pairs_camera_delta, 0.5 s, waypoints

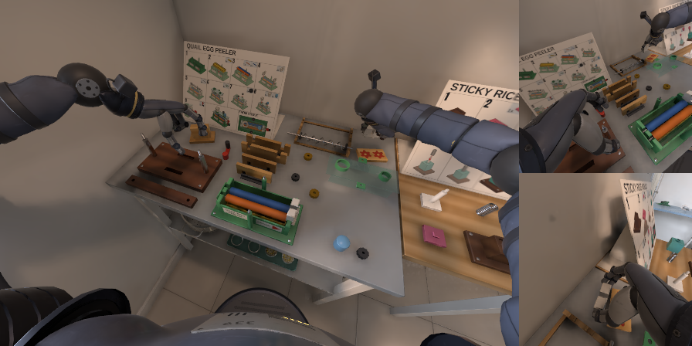R 411 -158 694, 8 14 99, 99 12 -10, 50, tips 15 13 124, 24 79 125, 6 79 125, -10 43 56, -22 42 51. L -179 -87 510, 37 72 58, -51 68 -52, 64, tips 15 -7 124, 24 -86 125, 7 -86 126, -10 -40 66, -22 -39 59. Base. Head 6 52. Camera 543, 0 -61 -79

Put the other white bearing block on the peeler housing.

R: position x=-173 y=+49 z=-72 rotation rx=-0.1 ry=-16.2 rz=-21.1 grip=-15 thumb thumb_x=+2 thumb_y=+23 thumb_z=-4 index index_x=-1 index_y=-12 index_z=-2 middle middle_x=+0 middle_y=-12 middle_z=-3 ring ring_x=+0 ring_y=+0 ring_z=+0 little little_x=+1 little_y=-1 little_z=+1 | L: position x=+0 y=+0 z=+0 rotation rx=+0.1 ry=+0.0 rz=+0.0 grip=+1 thumb thumb_x=-1 thumb_y=+0 thumb_z=+0 index index_x=+0 index_y=+0 index_z=+0 middle middle_x=+0 middle_y=+0 middle_z=+0 ring ring_x=+0 ring_y=-1 ring_z=-1 little little_x=+0 little_y=+0 little_z=+0 | base forward=+0 left=+0 turn_left=+0.0
